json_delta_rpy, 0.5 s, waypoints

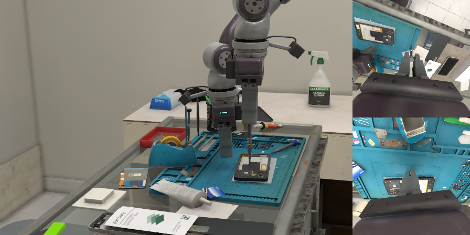R 457 144 42, -5 -1 -100, 27 -96 0, 2. L 365 307 177, 2 0 -100, -15 99 0, 14. Base. Camera 121 1414 486, 33 -91 -26, -94 -33 -3

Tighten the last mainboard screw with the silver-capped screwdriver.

{"right": {"position": {"x": -33.8, "y": -2.9, "z": 11.6}, "rotation": {"roll": 2.1, "pitch": -4.4, "yaw": -49.2}, "grip": 0.06}, "left": {"position": {"x": -0.5, "y": -0.1, "z": 0.3}, "grip": 0.00}, "base": {"forward": 0.0, "left": 0.1, "turn_left": 0.0}}
